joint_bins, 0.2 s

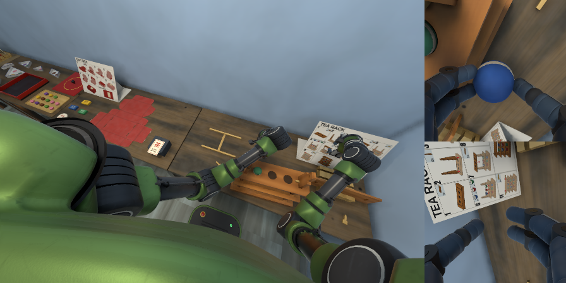R joints 26 11 109 16 -55 161, 626 -449 1089, 45 -14 -88, -88 13 -46, 24, tips 0 -21 146, 12 20 147, -12 20 147. L joints -42 24 91 -33 -95 -120, 517 -111 1023, -3 -6 -100, 90 42 -6, 37, tips 0 27 145, 12 -27 147, -12 -27 146. Torso joints 730. Base. Camera 98 20 1720, 48 17 -86, 33 -94 0

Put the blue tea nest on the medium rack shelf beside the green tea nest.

128 128 128 128 128 128 49 128 128 128 128 128 128 128 128 128 110 128 130 128 132 119 44 128 128 128 128 128 128 128 128 128 128 128 128 128
